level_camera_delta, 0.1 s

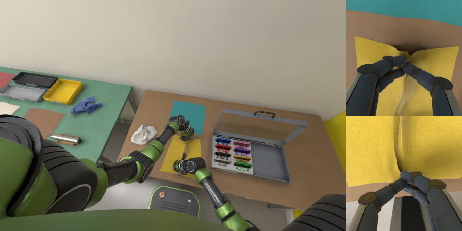R 43 944 176, 0 100 0, 98 0 -22, 0, tips 0 -3 143, 12 2 146, -12 3 146. L 91 946 394, 0 100 0, 98 0 -21, 0, tips 0 6 142, 12 -6 144, -12 -5 144. Base. Camera 1825, 0 85 53, 100 0 0

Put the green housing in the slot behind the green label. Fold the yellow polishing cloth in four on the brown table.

R498500503500500500529t500476503i500521502m500522502 L500500500t500479488i500517491m500516491 B500500500
